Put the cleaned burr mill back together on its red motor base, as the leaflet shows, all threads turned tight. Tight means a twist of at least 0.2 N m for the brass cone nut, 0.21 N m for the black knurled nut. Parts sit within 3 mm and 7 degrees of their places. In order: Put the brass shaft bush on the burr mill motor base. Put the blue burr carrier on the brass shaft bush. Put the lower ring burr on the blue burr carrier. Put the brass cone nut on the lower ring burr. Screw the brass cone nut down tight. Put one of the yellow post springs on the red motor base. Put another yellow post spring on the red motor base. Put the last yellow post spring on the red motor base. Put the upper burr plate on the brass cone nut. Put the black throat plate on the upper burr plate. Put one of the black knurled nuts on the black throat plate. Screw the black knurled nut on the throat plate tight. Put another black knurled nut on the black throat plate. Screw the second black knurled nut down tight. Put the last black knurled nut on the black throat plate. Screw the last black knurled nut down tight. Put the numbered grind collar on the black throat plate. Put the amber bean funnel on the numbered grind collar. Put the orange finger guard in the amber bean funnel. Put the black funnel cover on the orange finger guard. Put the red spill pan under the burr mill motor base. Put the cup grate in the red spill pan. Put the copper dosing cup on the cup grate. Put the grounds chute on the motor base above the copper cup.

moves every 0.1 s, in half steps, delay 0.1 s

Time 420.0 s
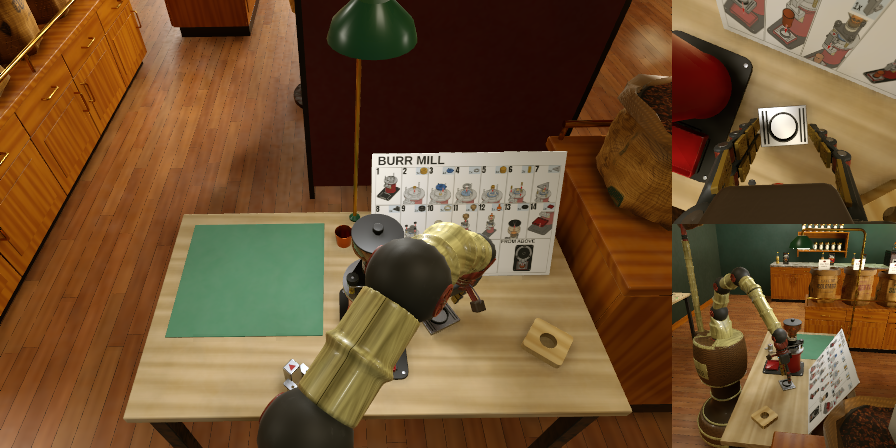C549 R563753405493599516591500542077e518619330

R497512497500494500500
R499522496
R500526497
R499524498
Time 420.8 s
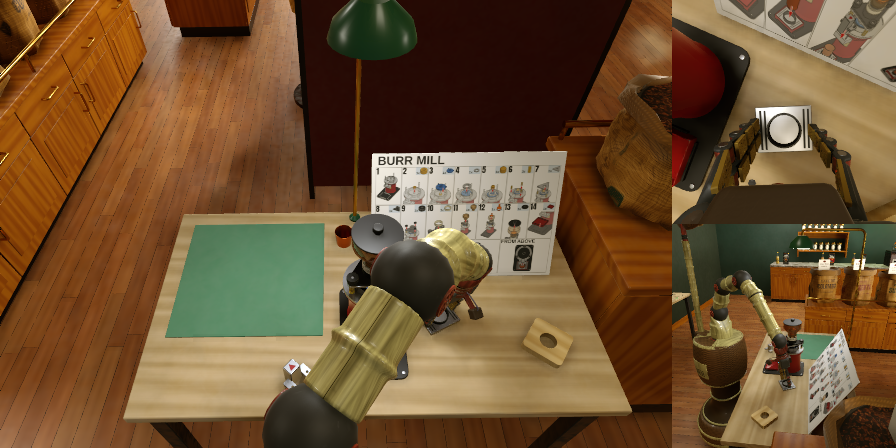C549 R563761405493599515590500545077e520623332

hold
R500496497500500500468
hold
hold
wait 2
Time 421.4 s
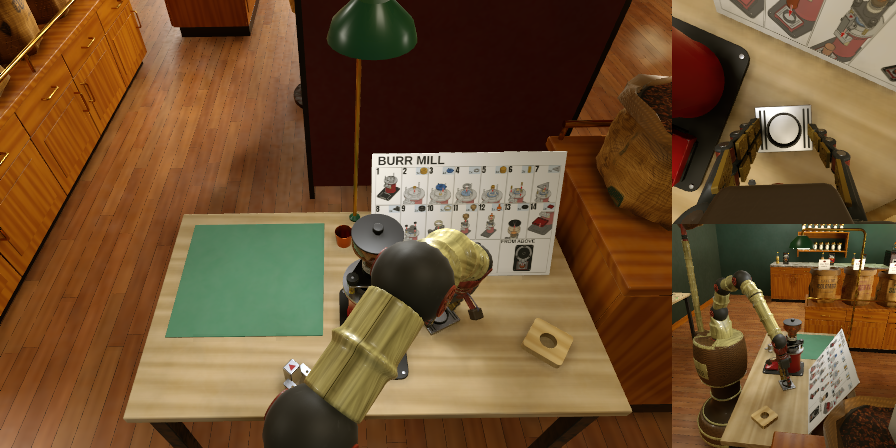C549 R563761404492599515590500545075e520623332

hold
hold
hold
hold
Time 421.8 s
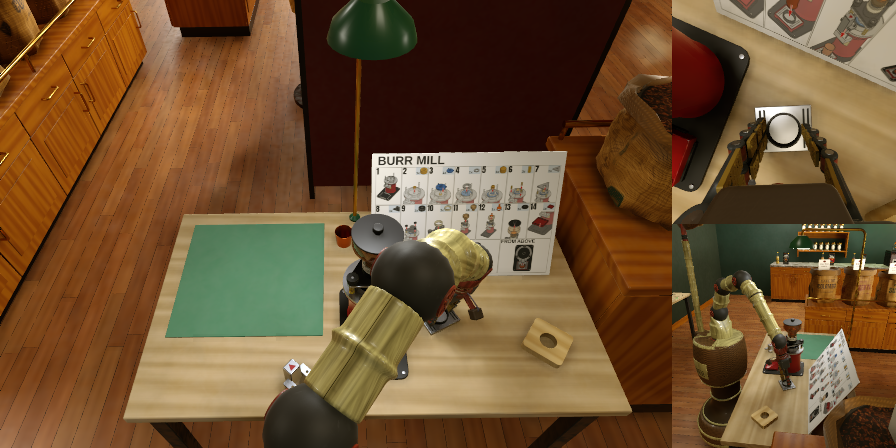C549 R563761404493599515590500544056e520623332

hold
R499482496
R500468487
R503464469500502500500
R504472445500506500500
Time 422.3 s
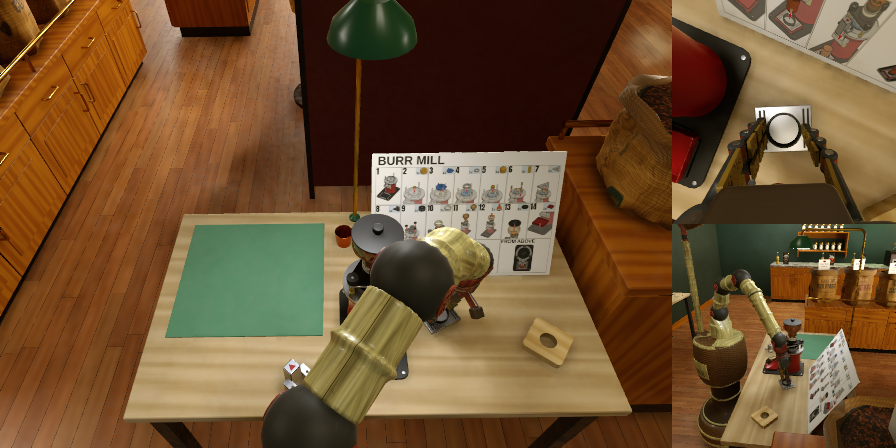C549 R563758404493599515590500544055e520621330

R505478421500512500500
R500484402500514500500
R490486392500516500500
R478484394498518501500
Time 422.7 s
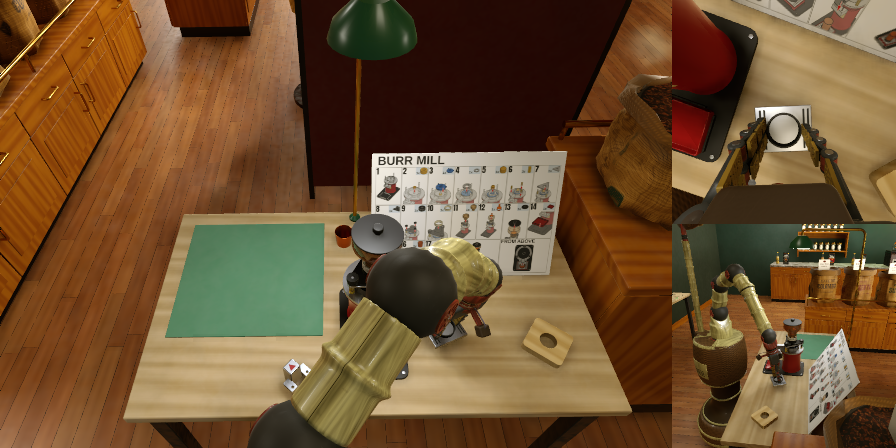C549 R564754388494598517593499538055e518614320

R457482403498522501500
R437482417498524501500
R415484440497524500500
R400490463498522501500
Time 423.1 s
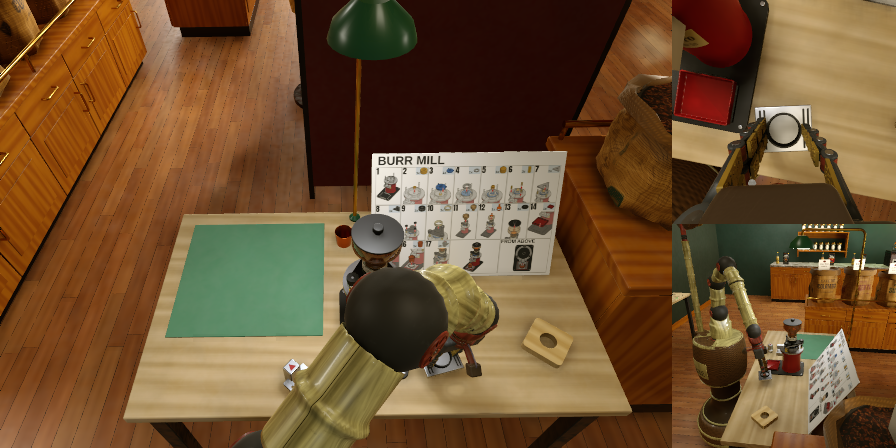C549 R556751368496598518597499523055e509604307

R393494489498520501500
R391496506498518501500
R399496518500514503500
R411498524501512502500
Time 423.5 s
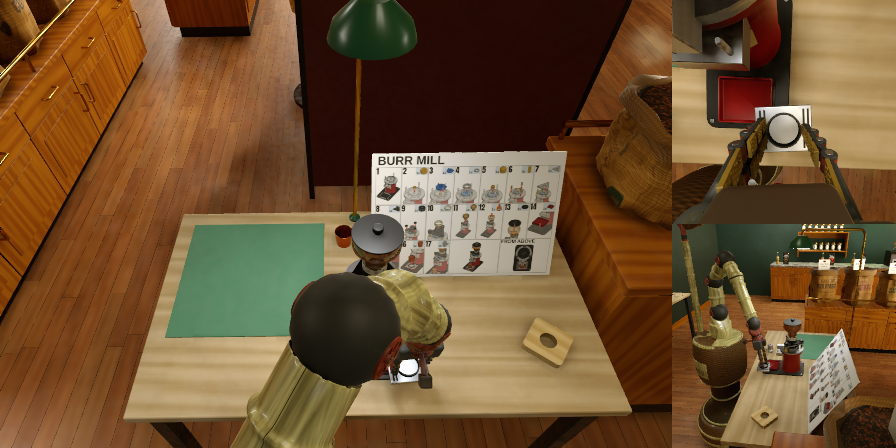C549 R534750364500598517600499507055e497599302

R432502530501508502500
R454506535501504502500
R477508535
R490508529501502502500
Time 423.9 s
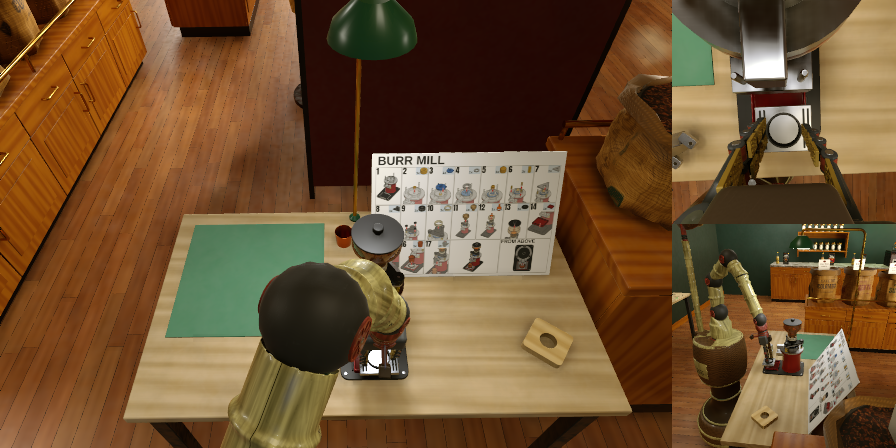C549 R520751369501598517600499501055e491598305

R498502520
R500500510
hold
R500496500
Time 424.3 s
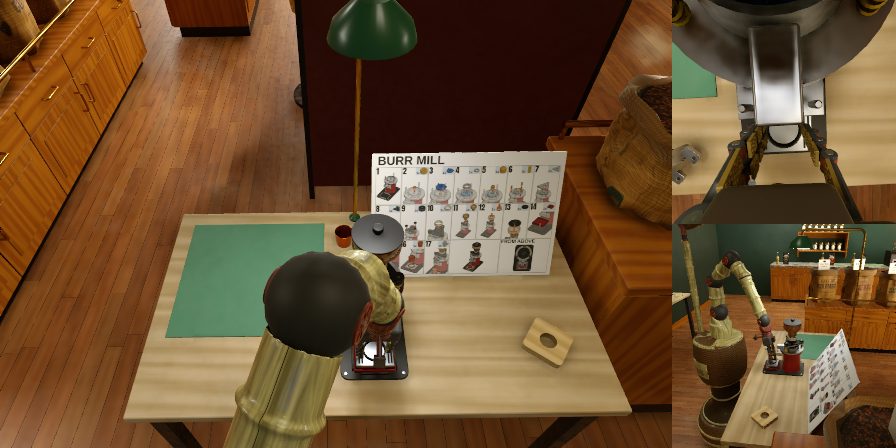C549 R518753375501598518600499500055e491599309

hold
hold
hold
R502500499
R502504499498500501500
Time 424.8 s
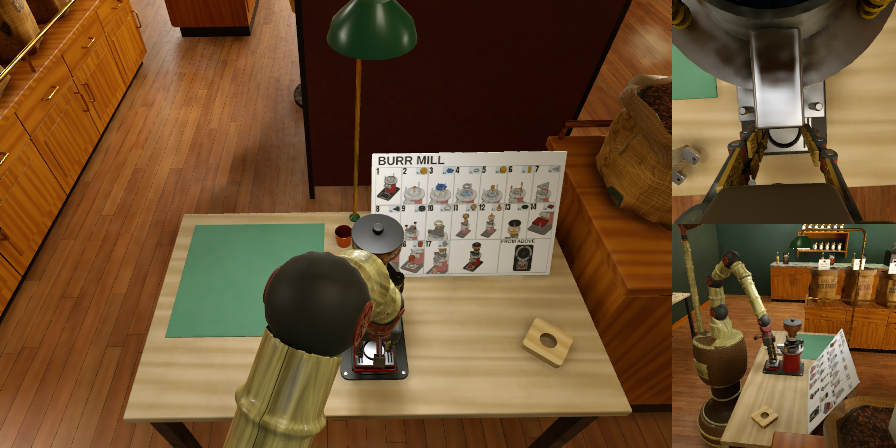C549 R518753375501598518600499500055e491600309

R500506497
R500506497
R500506497
R499506498
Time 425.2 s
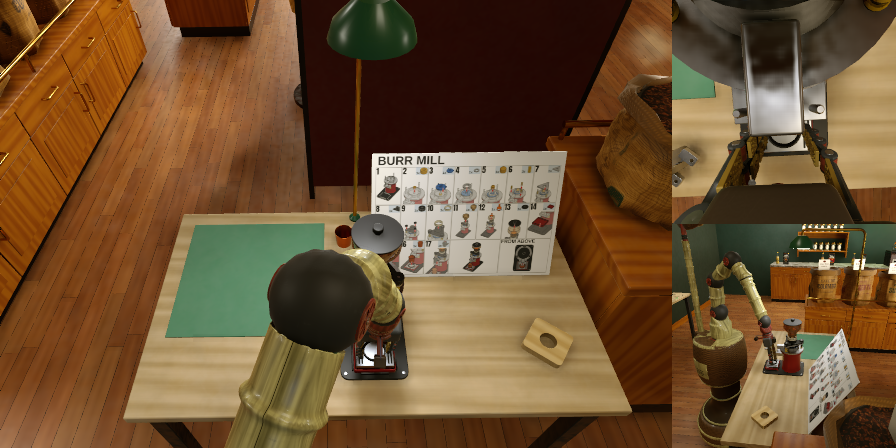C549 R518755375500599517600500500055e492601311

R499506498
R500506497499500498500
R500506497
R500506497
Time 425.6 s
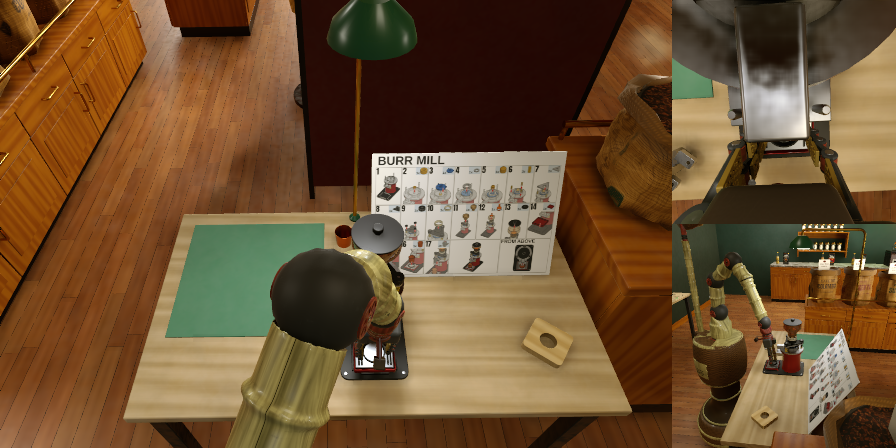C549 R518756375500599517600500500056e492602312

R500496497
hold
hold
hold
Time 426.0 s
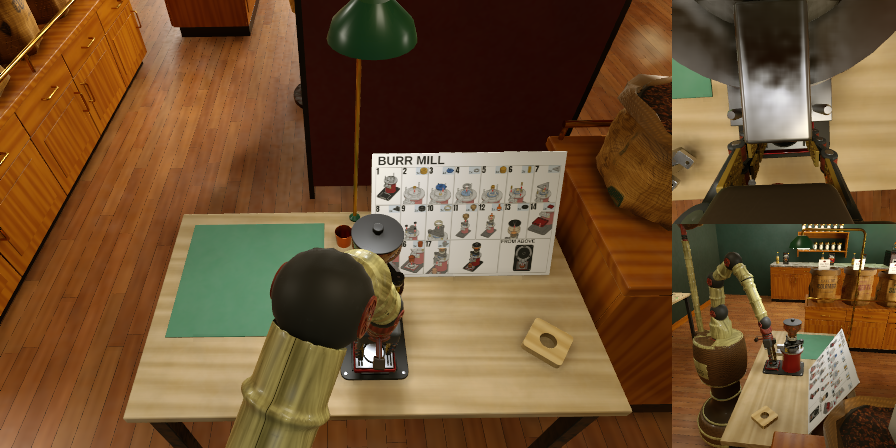C549 R518757375501599517600499500055e492602312

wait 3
R500496497
R501494494
hold
hold
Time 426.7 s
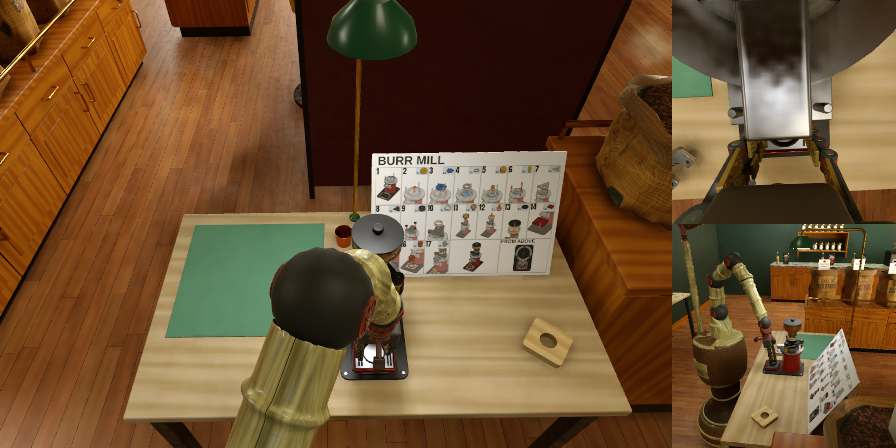C549 R518756375501599517600499500055e492601312

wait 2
R500498497
hold
R502498496
R500500497
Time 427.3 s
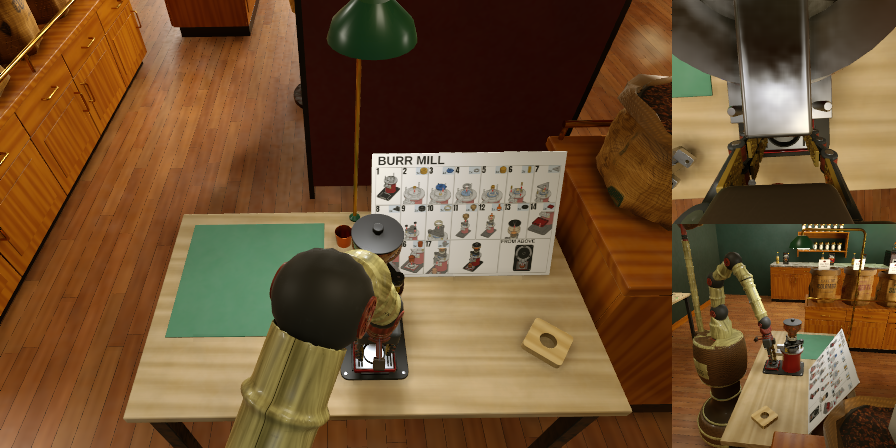C549 R518757375501599516600499500055e492601312

hold
R500502500
R500502500
R500502500
